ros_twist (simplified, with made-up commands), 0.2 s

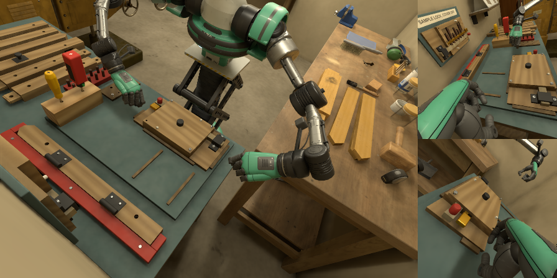R 467 -81 875, 12 11 -99, 0 99 11, 9, tips 18 30 106, 18 65 108, 6 43 74, -10 41 66, -21 39 59. L 504 403 990, -28 -23 -93, -57 82 -3, 12, tips 18 -28 107, 18 -66 108, 7 -44 74, -10 -40 66, -21 -39 59. Base. Camera 907 410 1515, -61 -20 -77, -54 82 21

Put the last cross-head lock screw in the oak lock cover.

right_twist: {linear: {x: -0.010, y: -0.209, z: -0.016}, angular: {x: -0.02, y: -0.09, z: -0.28}}
right_gripper: {position: 0.009}
right_thumb: {thumb_x: 0.000, thumb_y: 0.000, thumb_z: 0.000}
right_index: {index_x: 0.000, index_y: 0.000, index_z: 0.000}
right_middle: {middle_x: 0.000, middle_y: 0.000, middle_z: 0.000}
right_ring: {ring_x: 0.000, ring_y: 0.000, ring_z: 0.000}
right_little: {little_x: 0.000, little_y: 0.000, little_z: 0.000}
left_twist: {linear: {x: 0.000, y: 0.000, z: 0.000}, angular: {x: 0.00, y: 0.00, z: 0.00}}
left_gripper: {position: 0.012}
left_thumb: {thumb_x: 0.000, thumb_y: 0.000, thumb_z: 0.000}
left_index: {index_x: 0.000, index_y: 0.000, index_z: 0.000}
left_middle: {middle_x: 0.000, middle_y: 0.000, middle_z: 0.000}
left_ring: {ring_x: 0.000, ring_y: 0.000, ring_z: 0.000}
left_little: {little_x: 0.000, little_y: 0.000, little_z: 0.000}
cmd_vel: {linear: {x: 0.000, y: 0.000}, angular: {z: 0.00}}
